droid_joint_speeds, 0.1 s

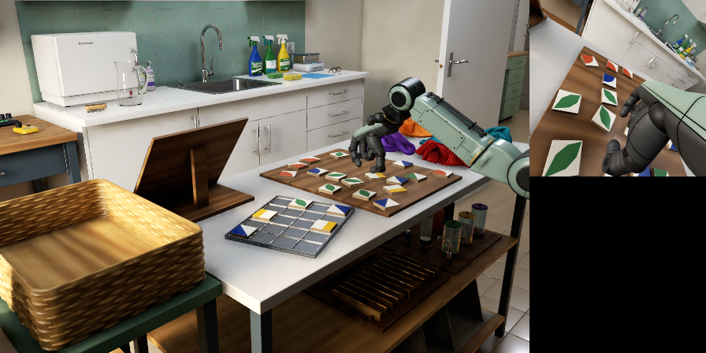R joints -18 4 118 -14 -87 21, 560 126 59, 0 1 -100, 99 -11 0, 31, tips 21 22 130, 21 91 132, 8 53 89, -14 48 79. Torso joints 673. Base. Camera -402 1029 488, 82 -48 -32, -51 -86 -2

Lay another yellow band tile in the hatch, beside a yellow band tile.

[0.28, 0.15, -0.23, -0.20, -0.03, 0.28, 0.73, 0.000, 0.000, 0.000, 0.000, 0.000, 0.000, 0.000, 0.000, 0.000, 0.000, 0.000, 0.000, 0.000, 0.000, 0.000, 0.00]
